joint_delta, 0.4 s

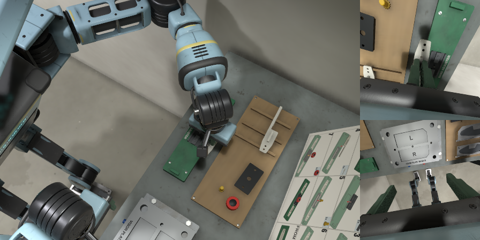R joints 141 21 -86 102 -67 97 -97, 430 -47 258, 0 0 -100, 0 -100 0, 110. L joints 114 55 -88 101 -94 89 -47, 517 311 56, 0 1 -100, -100 6 0, 5. Torso joints 388. Base. Camera 653 -46 1044, -22 34 -91, 87 48 -3

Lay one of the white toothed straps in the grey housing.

R501499500499500501500500 L488488483612484485625495
